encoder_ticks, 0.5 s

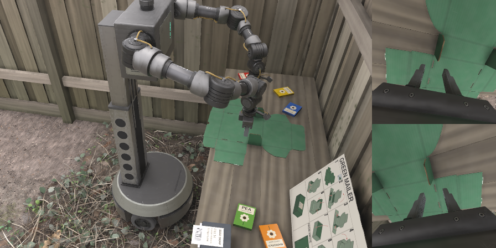R joints 80 20 -103 79 -66 -3 -30, 565 -142 901, 1 13 -99, -3 -99 -13, 44. L joints 84 13 -111 75 -60 3 -28, 573 108 900, 1 -13 -99, -3 -99 13, 44. Torso joints 840. Base. Camera 504 -1369 1948, -15 75 -65, 98 20 1
2961,2273,880,2944,1300,2016,1709,44,3004,2200,784,2904,1366,2080,1724,44,840,0,0,2048

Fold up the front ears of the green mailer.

2913,2405,854,3283,1285,1855,1885,44,2972,2339,761,3252,1361,1895,1887,44,841,0,0,2048
